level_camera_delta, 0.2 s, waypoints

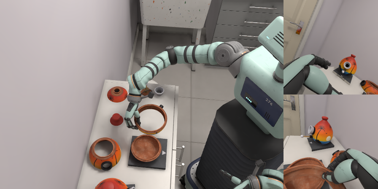R -22 1062 660, 37 85 -37, -74 3 -67, 0, tips 15 32 105, 15 45 104, 3 42 101. L 290 1041 402, -84 26 47, 51 11 85, 81, tips 13 10 103, 18 -89 104, 3 -89 105. Base. Camera 1188, 0 78 62, 100 0 0

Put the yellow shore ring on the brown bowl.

R493499495499519500500t503531484i502482490m502485488 L500500500500500500500 B500500500
